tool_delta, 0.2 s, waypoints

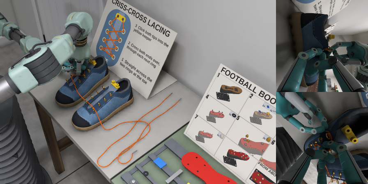R -244 894 1047, -16 99 6, 93 17 -34, 14, tips 0 24 112, 9 6 146, -9 5 147. L -257 918 1094, 87 6 -49, 27 -89 37, 11, tips 0 -28 101, 9 -2 146, -2 2 142. Base. Camera 1000, 0 70 72, 100 0 0

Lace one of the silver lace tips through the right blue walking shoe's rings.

R501501501500500500504t500500499i506501504m501500500 L500502495500500500496t500500501i494501498m505500498 B500501500
